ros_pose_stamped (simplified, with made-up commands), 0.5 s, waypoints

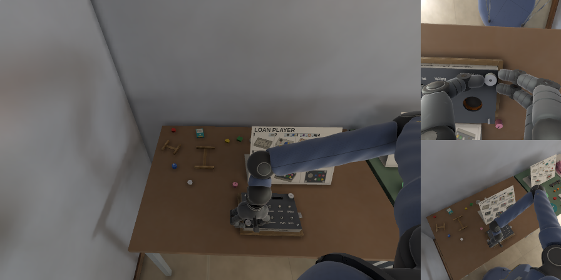R 406 -248 58, 0 0 -100, 28 96 0, 23, tips 0 -24 159, 15 22 160, -15 21 161. Base. Camera 133 -26 922, 66 -15 -74, -23 -97 0
pose: {position: {x: 0.4057, y: -0.2479, z: 0.0583}, orientation: {x: -0.142, y: -0.990, z: -0.002, w: 0.001}}
gripper: {position: 0.0230}
thumb: {thumb_x: 0.0000, thumb_y: -0.0236, thumb_z: 0.1589}
index: {index_x: 0.0152, index_y: 0.0224, index_z: 0.1603}
middle: {middle_x: -0.0152, middle_y: 0.0214, middle_z: 0.1605}
base: {forward: 0.0000, left: 0.0000, turn_left: 0.000}

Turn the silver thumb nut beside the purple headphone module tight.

pose: {position: {x: 0.4051, y: -0.2475, z: 0.0581}, orientation: {x: 0.322, y: -0.947, z: 0.001, w: 0.000}}
gripper: {position: 0.0224}
thumb: {thumb_x: 0.0000, thumb_y: -0.0232, thumb_z: 0.1590}
index: {index_x: 0.0152, index_y: 0.0214, index_z: 0.1601}
middle: {middle_x: -0.0152, middle_y: 0.0215, middle_z: 0.1604}
